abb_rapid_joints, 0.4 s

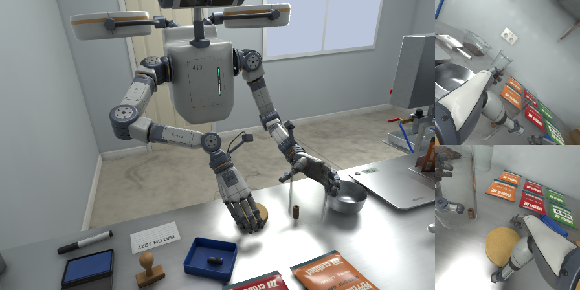R joints 65 29 -92 94 31 -53 92, 504 -3 31, 1 32 -95, 100 -4 -1, 96, tips 15 -22 117, 21 116 118, 4 117 119, -12 118 115, -28 112 97. L joints 0 20 -13 97 -20 -8 120, 546 147 110, 69 -71 -16, -73 -68 -11, 96, tips 17 20 120, 21 -122 111, 4 -116 119, -12 -114 117, -28 -115 94. Torso joints 678. Camera 1068 -239 526, -88 24 -42, 29 96 -6
T_ROB_R: MoveAbsJ [65.1,29.4,-91.8,93.6,31.2,-53.2,91.6], vmax, fine, tool0;
T_ROB_R: g_MoveTo 96.0;
T_ROB_R: Set_thumb [15.3,-22.4,117.1];
T_ROB_R: Set_index [21.0,116.3,117.7];
T_ROB_R: Set_middle [3.7,117.0,119.3];
T_ROB_R: Set_ring [-12.3,117.6,115.1];
T_ROB_R: Set_little [-27.6,111.6,97.0];
T_ROB_L: MoveAbsJ [0.4,20.2,-12.6,96.8,-20.4,-8.0,119.6], vmax, fine, tool0;
T_ROB_L: g_MoveTo 96.0;
T_ROB_L: Set_thumb [17.1,20.1,119.6];
T_ROB_L: Set_index [21.4,-122.4,111.2];
T_ROB_L: Set_middle [4.5,-116.1,119.1];
T_ROB_L: Set_ring [-12.4,-114.4,116.8];
T_ROB_L: Set_little [-28.0,-114.6,94.4];
Set_torso [678.2];

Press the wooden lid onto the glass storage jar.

T_ROB_R: MoveAbsJ [64.2,28.6,-91.9,92.4,30.1,-52.7,92.0], vmax, fine, tool0;
T_ROB_R: Set_thumb [15.3,-22.6,117.0];
T_ROB_R: Set_index [20.9,115.7,117.7];
T_ROB_R: Set_middle [3.7,116.5,118.9];
T_ROB_R: Set_ring [-12.5,118.5,114.7];
T_ROB_R: Set_little [-28.2,113.8,94.5];
T_ROB_L: MoveAbsJ [0.5,20.4,-12.7,97.0,-20.3,-8.1,119.6], vmax, fine, tool0;
T_ROB_L: Set_thumb [15.0,25.3,116.0];
T_ROB_L: Set_index [21.4,-119.2,115.6];
T_ROB_L: Set_middle [4.5,-119.2,117.0];
T_ROB_L: Set_ring [-12.4,-118.8,114.3];
T_ROB_L: Set_little [-28.0,-115.5,93.6];
